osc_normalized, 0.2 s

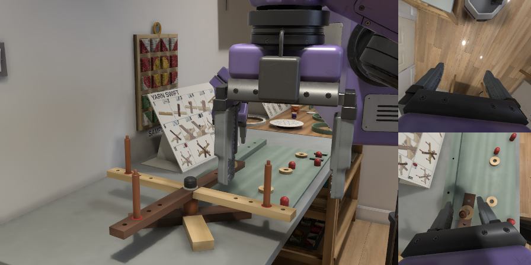R 333 -323 177, -6 -56 -82, -99 10 0, 56. L 261 500 354, 0 0 -100, -98 21 0, 94. Base. Camera 295 887 490, 11 -96 -24, -99 -11 0

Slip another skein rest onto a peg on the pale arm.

[-0.106, -0.229, -0.051, -0.011, -0.001, -0.074, -0.20, 0.000, 0.000, 0.000, 0.000, 0.000, 0.000, -1.00, 0.000, 0.000, 0.000]
